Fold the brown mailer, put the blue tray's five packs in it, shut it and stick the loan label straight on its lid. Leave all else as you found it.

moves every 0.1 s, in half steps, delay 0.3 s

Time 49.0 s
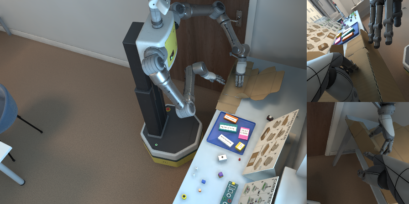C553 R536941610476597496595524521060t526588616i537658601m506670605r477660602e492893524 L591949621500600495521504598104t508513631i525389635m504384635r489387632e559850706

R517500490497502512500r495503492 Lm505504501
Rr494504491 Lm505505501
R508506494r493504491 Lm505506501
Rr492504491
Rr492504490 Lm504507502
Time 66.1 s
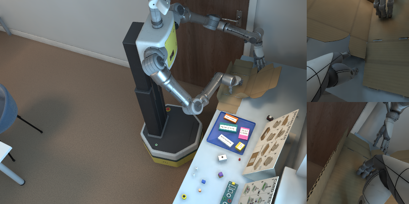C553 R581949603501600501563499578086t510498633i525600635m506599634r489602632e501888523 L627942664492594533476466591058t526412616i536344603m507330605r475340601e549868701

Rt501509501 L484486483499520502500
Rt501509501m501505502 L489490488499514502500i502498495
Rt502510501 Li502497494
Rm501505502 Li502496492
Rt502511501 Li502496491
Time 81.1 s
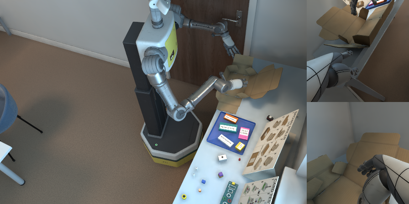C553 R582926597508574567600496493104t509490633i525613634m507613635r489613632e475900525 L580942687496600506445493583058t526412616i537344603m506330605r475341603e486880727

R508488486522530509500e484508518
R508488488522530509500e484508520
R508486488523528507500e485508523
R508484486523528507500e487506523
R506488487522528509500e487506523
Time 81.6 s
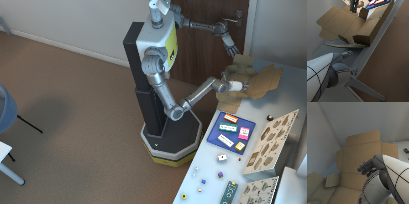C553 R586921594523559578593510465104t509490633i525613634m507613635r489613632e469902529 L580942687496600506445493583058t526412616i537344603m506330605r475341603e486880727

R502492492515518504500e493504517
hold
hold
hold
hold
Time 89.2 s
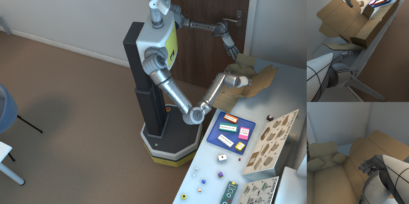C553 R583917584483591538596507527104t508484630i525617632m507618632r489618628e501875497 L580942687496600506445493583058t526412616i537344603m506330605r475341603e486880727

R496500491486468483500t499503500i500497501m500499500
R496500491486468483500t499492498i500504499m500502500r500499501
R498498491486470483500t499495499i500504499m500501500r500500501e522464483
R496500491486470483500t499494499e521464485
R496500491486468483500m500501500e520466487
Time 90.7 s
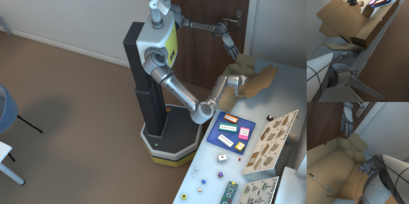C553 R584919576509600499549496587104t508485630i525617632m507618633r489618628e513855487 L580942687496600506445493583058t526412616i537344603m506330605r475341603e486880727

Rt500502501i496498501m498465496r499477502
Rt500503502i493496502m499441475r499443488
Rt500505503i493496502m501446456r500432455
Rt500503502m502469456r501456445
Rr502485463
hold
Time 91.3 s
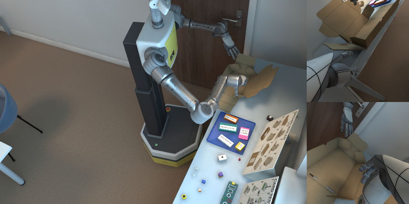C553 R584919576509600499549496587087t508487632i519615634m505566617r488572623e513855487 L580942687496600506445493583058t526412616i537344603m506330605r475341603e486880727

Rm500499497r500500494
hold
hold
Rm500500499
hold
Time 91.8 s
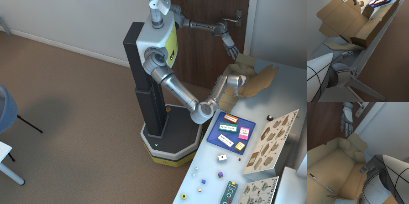C553 R584919576509600499549496587074t509490633i516613634m507547581r489543573e513855487 L580942687496600506445493583058t526412616i537344603m506330605r475341603e486880727

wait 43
R495508494504494499500t501504501i500494502
R493520490509488496500t501507501i500491502
R492526485511486497500t502510501i500488501
R490526485511486497500t502510500i500489500
R492524485511484497500t502510500i500491499
R493522488512486495500t502510500i500492500
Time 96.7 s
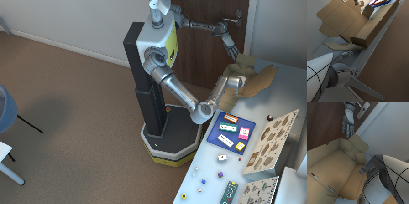C553 R583921576510599503545493589067t509494634i516607636m507547580r489543571e512854486 L580942687496600506445493583058t526412616i537344603m506330605r475341603e486880727

R496512491t502510500i500491500
R497506497502498499500t502510500i500490500
R499516502t502510500i500489500
R503532505t502509500i500489500
R504542507t501508500i500495500
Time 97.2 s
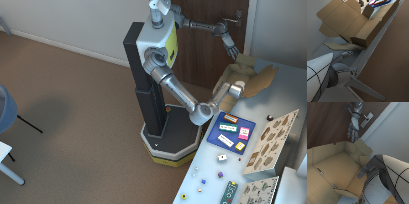C553 R582927573512598513535484592043t512510634i516590636m507547580r489543571e511852483 L580942687496600506445493583058t526412616i537344603m506330605r475341603e486880727

R504540507t501507500i500495500
R501526504t499501500i500493499
Rt501515496i503478494m500500497r500500498
Rt500501500i500499500m500500501r500500501
Rt500502500i500501501m500500501r500500501
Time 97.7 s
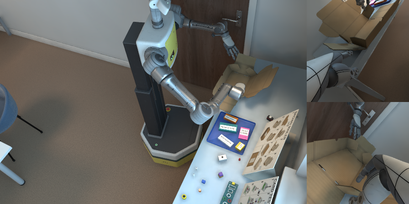C553 R583935575512598513535484592021t514525634i517576636m507547580r489543571e512856488 L580942687496600506445493583058t526412616i537344603m506330605r475341603e486880727

Rt500512497i500491497m500500499r500500499
Rt500499501i499500501m499500500r501500500
Rt500500502i499501502m500500501r500500501
Rt499498502i499503502r500500501
Rt500504500i500496500
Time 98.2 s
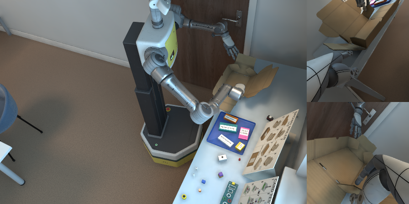C553 R583936575512598513535484592008t516532633i517565634m507547579r489543571e512856488 L580942687496600506445493583058t526412616i537344603m506330605r475341603e486880727

Rt501506500i501495500
Rt501505500i501496500
Rt501504500i501495500
Rt501504500i500495500
Rt501504500i500495500
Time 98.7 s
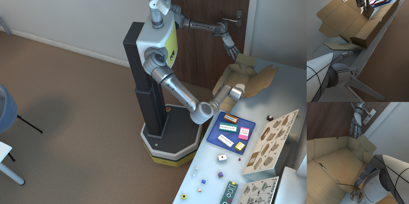C553 R583936575512598513535484592002t516536634i517562636m507547580r489543571e512856488 L580942687496600506445493583058t526412616i537344603m506330605r475341603e486880727

Rt500504500i500496500
R498500499t501508498i502491497m500500499
R495502503496500499500t503524490i505475488m500500497r500500497
R491506508492502498500t505538479i508463477m500500496
R484508518484506489500t506541476i509461474r500500497
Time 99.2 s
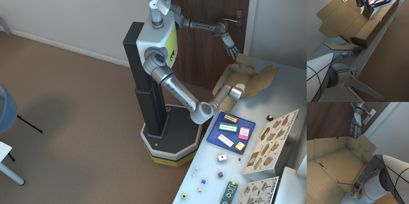C553 R583936575512598513535484592000t517540635i518558636m507547580r489543571e512856488 L580942687496600506445493583058t526412616i537344603m506330605r475341603e486880727

R479508523478508481500t506540476m500500497r500500497
R476510526476510474500t506540476m500500497r500500497
R478512525476512474500t505540477m500500497r500500497
R478516525477512472500t505540477m500500497r500501497
R481518524477512472500t505540477m500500497r500501497
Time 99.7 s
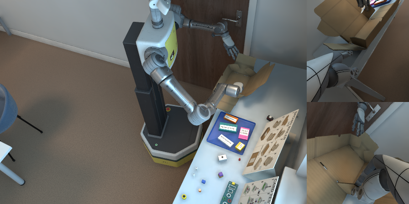C553 R581936578519598503536490593000t517542634i518555635m507547576r489544567e507864490 L580942687496600506445493583058t526412616i537344603m506330605r475341603e486880727

R481520522477512472500t505540477m500500497r500501497
R484522520481512474500t505540477m500500497
R488520511489508482500t505539477m500501497r500501498
R495518503t505539477
R501516496t505539477m500501499r500502499
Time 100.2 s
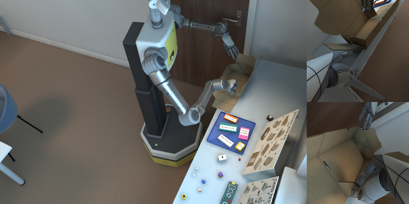C553 R577939584542588479545499589000t517543633i518555635m507547570r489545562e491886504 L580942687496600506445493583058t526412616i537344603m506330605r475341603e486880727

R504518493t505538478
Rt505538478
Rt505538478i509461474
Rt505538478
Rt505538478
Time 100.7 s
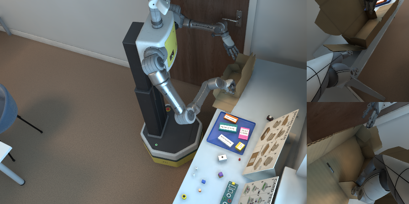C553 R577941585547585476547499588000t517543633i518555635m507548568r489547560e489889507 L579942687496600506445493583058t526412616i537344603m506330605r475341603e486880726

Rt505538478
R502516492t505538478 L506502493494492505500
R502518492t505538478 L512506487489484509500
R504522493t505538478 L515508484486480511500
R505524491t505538478 L511508482485480510500
Rt505539478 L500506479481478509500
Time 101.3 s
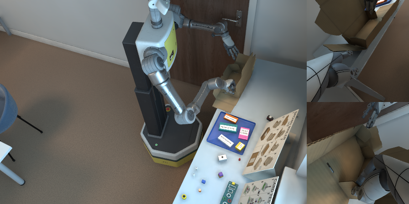C553 R577941585547585476547499588000t517543633i518555635m507549568r489547560e489889507 L580942686495600504443494582058t526412616i537344603m506330605r475341603e487881726

R505526491t505539478 L487506473477476508500
Rt505539478 L478508469475476507500
Rt505539478 L477506466473476507500
Rt505539478 L478508467473476507500
Rt505539478 L479508465473476507500
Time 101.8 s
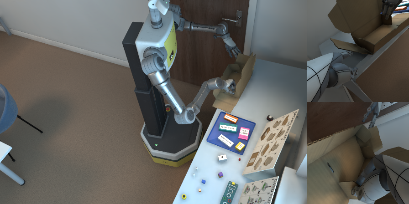C553 R577941585547585476547499588000t517543633i518555635m507549568r489547560e489889507 L580945681487598486429500570058t526412616i537344603m506330605r475341603e486885721

Rt505539478 L479506465473476507500
Rt505539478 L478506462473476507500i501498497
Rt505539478 L477508458474476503500i501497496e448524449
Rt505539478 L475508451473474500500
Rt505539478 L472508446471474498500i501498496
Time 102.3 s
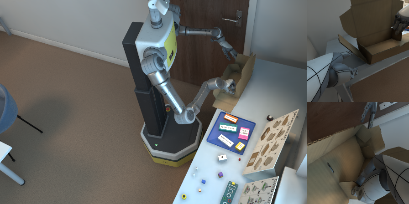C553 R577941585547585476547499588000t517543633i518555635m507549568r489547560e489889507 L574946671487591460415511552058t526412616i536344603m506330605r475341603e475890714

Rt505539478 L472508446472474496500
Rt505539478 L472508446472476496500
Rt505539478 L476506445474476495500i502499497
Rt505539478 L494502448481474486500i502498496e458506452
Rt505539478 L513498454487474480500i502498495e474500476
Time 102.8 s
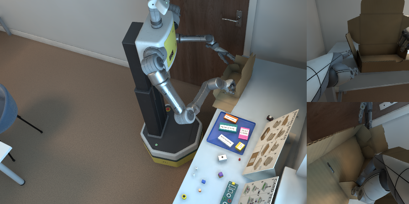C553 R577941585547585476547499588000t517543633i518555635m507549568r489547560e489889507 L568947658499578438406521527059t526412616i536342601m506330605r475341603e461896699

R505526491t505539478 L524496467495482480500i503497494e493500494
Rt505539478 L525498478500492485500i503497493e508502502
Rt505539478 L526498483501496488500i503497492e515504500
Rt505539478 L523498484501498490500i503497492e514506494
Rt505539478 L516498488i503499495e509506492
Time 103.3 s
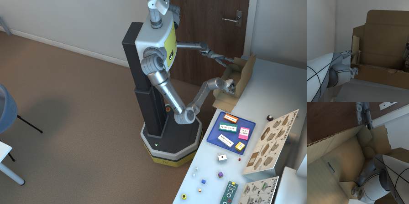C553 R577941585548585476547499588000t517543633i518555635m507549568r489547560e489889507 L568947647523566429406534502059t526412616i536342601m506330605r475341603e452897689

Rt505539478 L508498494e505502497
Rt505539478 Li501498497e501500502
Rt505539478 Li500498499
Rt505539478 Li500500501
Rt505539478 Li499503506
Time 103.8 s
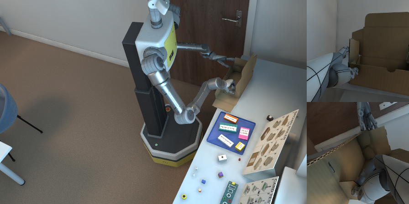C553 R577941585548585476547499588000t517543633i518555635m507549568r489547560e489889507 L573946644529564429409541500062t526412616i539338592m506330605r475341603e454898688

Rt505539478 Li499505509
Rt505539478 Li498506510
Rt505539478 Li499506510
Rt505539478 Li499505508
Rt505539478 Lt500499499
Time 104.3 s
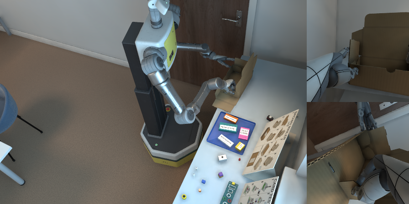C553 R577941585548585476547499588000t517543633i518555635m507549568r489547560e489889507 L573946644529564429409541500062t526412616i538339594m506330605r475341603e454898689

Rt505539478
Rt505539478 Li501502502
Rt505539478 L501502496502502501500
Rt505539478 L504504501502516499500t500498499i502501500
Rt505539478 L509504505502530499500i502500499
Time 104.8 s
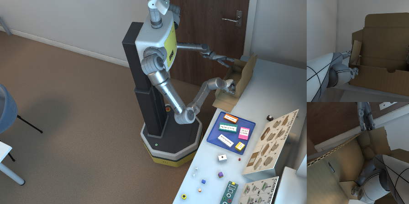C553 R577941585548585476547499588000t517543633i518555635m507549568r489547560e489889507 L573946644529564429409541500059t526412616i536344603m506330605r475341603e454898689

R503526490497502503500t505538478 L514504510502538499500i503499498
Rt505539478 L514502508502540499500i503499497
Rt505538478 L514500508502542499500i503498495
Rt505539478 L515500506502540499500i503498495
Rt505539478 L514500502508532494500i504498495
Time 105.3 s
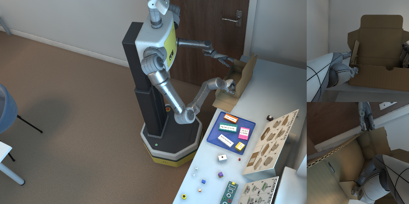C553 R577941585547584475547499588000t517543633i518555635m507549568r489547560e489889508 L573947646518565426410542515057t526411616i536345605m506330605r475341603e462897698

Rt505539478 L513500500514524487500i504498495
Rt505539478 L511500499519520485500t500501500i505498495
Rt505539478 L509500496521520485500i505498494
Rt505539478 L509498496527518485500i506498495
Rt505539478 L509496498535516487500i507499495
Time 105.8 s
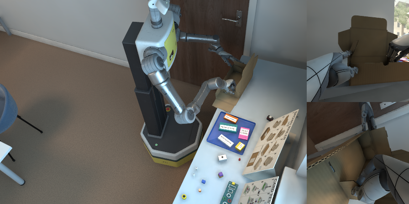C553 R577941585547584475548500588000t517543633i518555635m507549568r489547560e489889508 L576947648501567426421546540059t527411616i535342600m506330605r475341603e477895705

Rt505539478 L507494498539516488500i507500496
Rt505539478 L507492498539516487500i507500497
Rt505539478 L507492498537516486500i506501498
Rt505539478 L505494497533514487500i505501498
Rt505538478 L505494497531514488500t501497498i504501499
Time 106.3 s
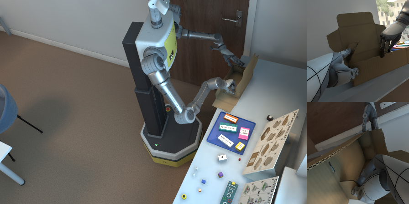C553 R577941585547584475548499588000t517543633i518555635m507549568r489547560e489889508 L578946650501582443432543560063t526413617i537338594m506330605r475341603e481892711

Rt505538478 L505494497531514488500m502501501
Rt505538478 L505494497531514488500t501496497i503501499
Rt505538478 L506494495530514490500t501495496m503502502
Rt505538478 L506494495531516492500i502500498m503502503
Rt505538478 L506492495535518496500i501500497m503503504
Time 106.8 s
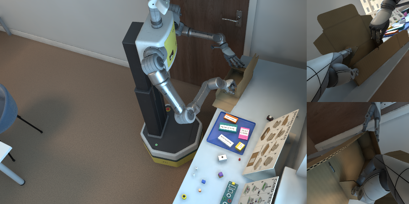C553 R577941585547584475548499588000t517543633i518555635m507549568r489547560e489889508 L580945653507595468445530578064t526414618i540339595m505329603r475341603e484889716

Rt505538478 L505492497535518496500i500499497
Rt505538478 L506492495534518497500t501496497m503504506
Rt505538478 L506494495536518498500i499499497m504505507
Rt505538478 L507494496534518499500t501496497i497501502r501499499
Rt505538478 L504498495523512500500i497501502m504506507
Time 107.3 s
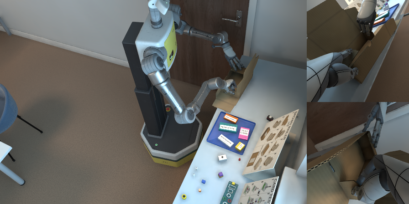C553 R577941585547584475548499588000t517544633i518555635m507549568r489547560e489889508 L581943654510599490456514589062t526412617i540340597m505328602r475341602e489888717

Rt505538478 Li498501501m503505507
Rt505538478 L501502498r501501500
Rt505538478
Rt505538478
Rt505538478 L505500497512502503500r501501501e515504490
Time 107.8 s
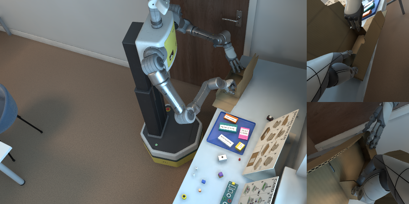C553 R577941585547584475548499588000t518544633i518555635m507549568r489547560e489889508 L582941654512599507466497594057t527411615i537344603m507330605r475339600e495886718

Rt505538478 L509496498521506506500r501501502
Rt505538478 L513494504521514508500t501498498m501504504
Rt505538478 L517496513514524508500r500501503
Rt505538478 L522498519506528508500t500499498
Rt505538478 L521498521502530507500t500500499m500503503
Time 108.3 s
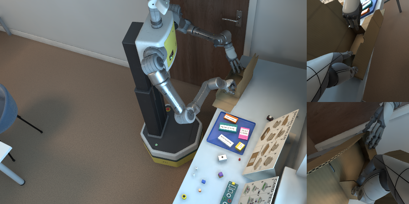C553 R577941585547584475548499588000t518544633i518555635m507549568r489547560e489889508 L582940654511599513468491594056t527410615i536345604m507331606r476340599e498886717

Rt505538478 L522498519502530507500t500502501r501503504
Rt505538478 L525498514502528507500m499502503
Rt505538478 L529500508502528507500t500501500m499501502r500503504
Rt505538478 L532500505503528505500t500502501m499505507
Rt505538478 L534500499503526505500t500502502i500501501m499502503r500501501
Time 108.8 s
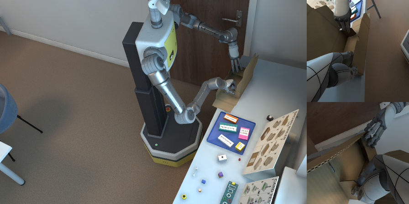C553 R577941585547584475548499588000t518544633i518555635m507549568r489547560e489889508 L587939659510598515493486599054t527409613i536345604m508332607r475339600e511879722

Rt505538478 L537498488503526505500i500502502m499501501
Rt505538478 L537498480505528506500m499500500
Rt505538478 L540498476505528506500i500496494m499501501r500502502
Rt505538478 L539498474503526505500t500498498i498497497m500503504r500504505
Rt505538478 L535498473503526505500t501496497i498502502m500508509r501507509
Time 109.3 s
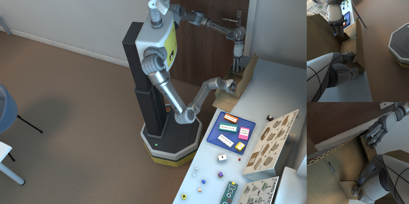C553 R577941585547584475548499588000t518544633i518555635m507549568r489547560e489889508 L596939658510599513521486597056t526412616i537348608m507333608r476341601e528873718

Rt505538478 L533498472501526504500t501495495i499506507m499511512r501510511
Rt505538478 L531500474501528504500t501495495i500506506m499510510
Rt505538478 L525502480501520504500t501496495i499508507m498510509r500509508
Rt505538478 L512506487t501497497i499508506m498509508r500508507
Rt505538478 L502510494499500502500t501498498i499507505m498508507r500507506
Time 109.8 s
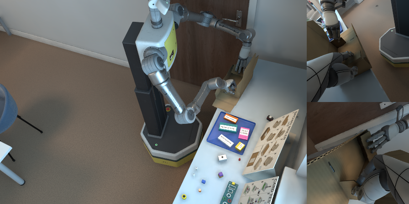C553 R577941585547584475548499588000t518544633i518556635m507549568r489547560e489889508 L604938653508599512543486589049t527409613i536349609m507338614r477347609e540871709

Rt505538478 L499510496i498514509m499514509r501514509
Rt505538478 L497512495499498502500i498515510m500513508r501514509
Rt505538478 L497512495i497517510m500514508r502515509
Rt505538478 L497510495500498500500t501497497i498513507m500515508r502513507
Rt505538478 L498508493498500499500t501497497i498511505m500514506r502512505
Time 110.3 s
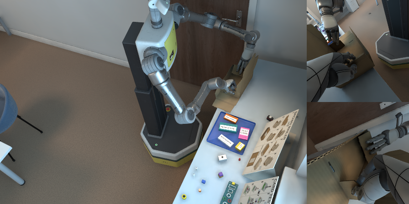C553 R577941585547584475548499588000t518544633i518556635m507549568r489547560e489889508 L606940650506599509552489585031t528405609i534363620m506354628r478361621e545870703

Rt505538478 Lt501497497i497510504m500510504r502510504
Rt505538478 L497506495500498500500i497515505m500517505r503517506
Rt505538478 L497506495i497515505m500517505r503518506
Rt505538478 L497506495500498500500i497516505m500517505r503518506
Rt505538478 Li497516504m500516504r503518505
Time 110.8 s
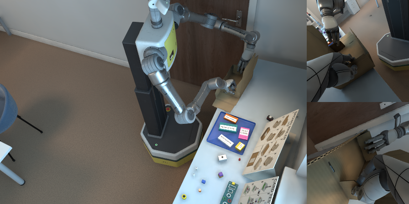C553 R577941585547584475548499588000t518544633i518556635m507549568r489547560e489889508 L606941649504600506553493585019t528407611i533375627m506370636r479374628e545870703

Rt505538478 Li498513503m500512503r503515504
Rt505538478 Lt502494494i498514504m500513503r503517504
Rt505538478 Lr503517504
Rt505538478 Li497516504m500514503r503520504
Rt505538478 Lt502494494m500514502
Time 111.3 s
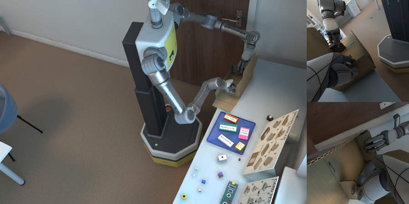C553 R577941585547584475548499588000t518544633i518556635m507549568r489547560e489889508 L605941648503600504554495584014t527411614i531382629m506378639r480381631e546871702

Rt505538478 Lr504520503
Rt505538478 L503508503i498515503m500513502r504521503
Rt505538478 Lm500514503r504521503
Rt505538478 Li497514503m500513502
Rt505538478 Lm500512502
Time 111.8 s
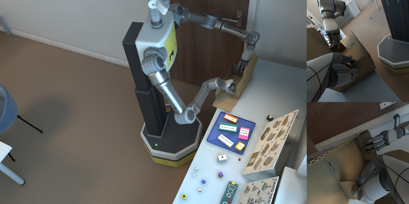C553 R577941585547584475548499588000t518544633i518556635m507549568r489547560e489889508 L605941648503600503554496584014t526413615i531385631m505381639r480385632e546871702

Rt505538478
Rt505538478 L505508506505494497500m501511502
Rt505538478
Rt505538478 L505512506m500510502
Rt505538478 L503520505
Rt505538478 L503528505r503520503
Rt505538478 L503536505i498514502m500517502r502516503
Rt505538478 L503542505
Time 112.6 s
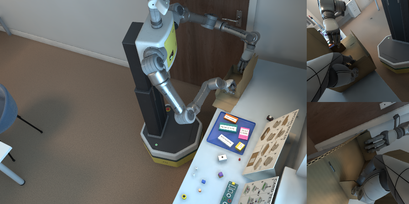C553 R577941585547584475547499588000t518544633i518556635m507549568r489547560e489889508 L605941648502600503554496584013t526414616i531386631m506383640r480386632e546871702

Rt505538478 L502548507
Rt505538478 L502544507
Rt505538478
Rt505538478
Rt505538478
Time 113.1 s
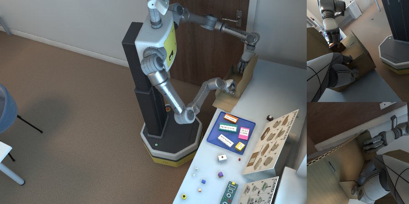C553 R577941585548584475547499588000t518544633i518556635m507549568r489547560e489889508 L605945647502600500554499584013t526414617i530387630m506385640r481386632e546872699

Rt505538478
Rt505538478 L502522507519496491500
Rt505538478 L502514507529496486500
Rt505538478 L501506504535494481500i499513503
Rt505538478 L503502505537494480500
Rt505538478 L505498506537494480500
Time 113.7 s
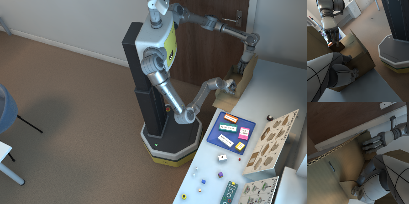C553 R577941585548584475547499588000t518544633i518556635m507549568r489547560e489889508 L605944647503600503554496584013t526415617i530387630m506384640r481387632e546872700

Rt505538478 L505494506537494480500
Rt505538478 L507496506530494482500
Rt505538478 Lt503488490
Rt505538478 L506508508i499515502m500519502r502518503
Rt505538478 L505516510509496496500t503487489
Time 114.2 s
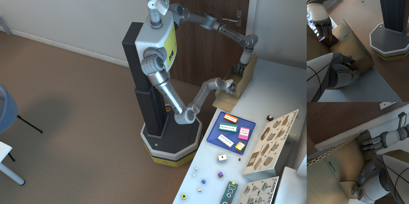C553 R577941585547585475548499588000t518544633i518556635m507549568r489547560e489889508 L605940647517595526551469580017t525420621i530389631m505384639r481388632e545871702

Rt505538478 L505520510510496495500t503487490i498515502
Rt505538478 L505526512
Rt505538478 L505526512
Rt505538478 L506526514t503487490
Rt505538478 Lt503488491
